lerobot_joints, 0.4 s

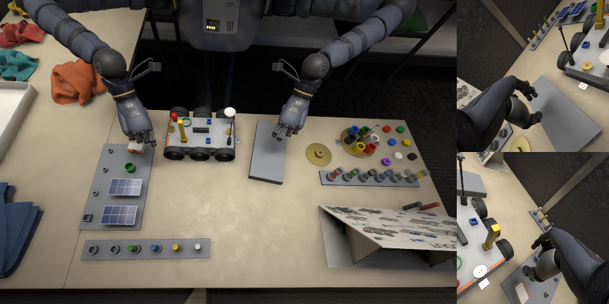R joints 107 61 -108 115 76 -51 34, 532 -210 159, 1 1 -100, 89 45 1, 26, tips 15 18 125, 15 76 126, 7 43 73, -10 40 65, -21 39 58. L joints 117 64 -123 127 67 -47 47, 479 209 134, 0 -1 -100, -91 42 0, 32, tips 15 -23 124, 24 -70 125, 6 -70 125, -10 -40 66, -21 -39 60. Torso joints 700. Base. Camera 883 -7 744, -46 6 -89, 1 100 6
{"right_j1.pos": 107.1, "right_j2.pos": 60.9, "right_j3.pos": -108.3, "right_j4.pos": 115.2, "right_j5.pos": 76.0, "right_j6.pos": -50.7, "right_j7.pos": 34.5, "right_grip.pos": 27, "right_thumb_x.pos": 15.2, "right_thumb_y.pos": 18.2, "right_thumb_z.pos": 124.5, "right_index_x.pos": 15.0, "right_index_y.pos": 76.0, "right_index_z.pos": 125.9, "right_middle_x.pos": 6.7, "right_middle_y.pos": 42.9, "right_middle_z.pos": 72.6, "right_ring_x.pos": -10.1, "right_ring_y.pos": 39.9, "right_ring_z.pos": 65.2, "right_little_x.pos": -21.1, "right_little_y.pos": 38.8, "right_little_z.pos": 58.4, "left_j1.pos": 116.6, "left_j2.pos": 64.4, "left_j3.pos": -123.3, "left_j4.pos": 126.6, "left_j5.pos": 66.8, "left_j6.pos": -47.0, "left_j7.pos": 47.2, "left_grip.pos": 34, "left_thumb_x.pos": 15.2, "left_thumb_y.pos": -22.8, "left_thumb_z.pos": 124.0, "left_index_x.pos": 23.8, "left_index_y.pos": -70.1, "left_index_z.pos": 125.3, "left_middle_x.pos": 5.9, "left_middle_y.pos": -70.3, "left_middle_z.pos": 125.0, "left_ring_x.pos": -10.0, "left_ring_y.pos": -40.2, "left_ring_z.pos": 66.2, "left_little_x.pos": -21.1, "left_little_y.pos": -38.6, "left_little_z.pos": 59.9, "t1.pos": 699.9, "forward.pos": 0.0, "left.pos": 0.0, "turn_left.pos": 0.0}

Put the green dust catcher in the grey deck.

{"right_j1.pos": 96.4, "right_j2.pos": 62.2, "right_j3.pos": -106.7, "right_j4.pos": 93.8, "right_j5.pos": 107.8, "right_j6.pos": -44.1, "right_j7.pos": -25.5, "right_grip.pos": 28, "right_thumb_x.pos": 15.5, "right_thumb_y.pos": 17.7, "right_thumb_z.pos": 124.7, "right_index_x.pos": 15.0, "right_index_y.pos": 76.2, "right_index_z.pos": 125.8, "right_middle_x.pos": 6.7, "right_middle_y.pos": 43.7, "right_middle_z.pos": 74.5, "right_ring_x.pos": -10.2, "right_ring_y.pos": 39.9, "right_ring_z.pos": 65.2, "right_little_x.pos": -21.2, "right_little_y.pos": 39.0, "right_little_z.pos": 59.9, "left_j1.pos": 116.5, "left_j2.pos": 64.3, "left_j3.pos": -123.4, "left_j4.pos": 126.6, "left_j5.pos": 66.7, "left_j6.pos": -46.9, "left_j7.pos": 47.3, "left_grip.pos": 33, "left_thumb_x.pos": 15.0, "left_thumb_y.pos": -22.7, "left_thumb_z.pos": 124.0, "left_index_x.pos": 23.8, "left_index_y.pos": -70.3, "left_index_z.pos": 125.4, "left_middle_x.pos": 5.9, "left_middle_y.pos": -70.4, "left_middle_z.pos": 125.0, "left_ring_x.pos": -10.1, "left_ring_y.pos": -40.3, "left_ring_z.pos": 66.2, "left_little_x.pos": -20.7, "left_little_y.pos": -38.6, "left_little_z.pos": 59.9, "t1.pos": 700.7, "forward.pos": 0.0, "left.pos": 0.0, "turn_left.pos": 0.0}
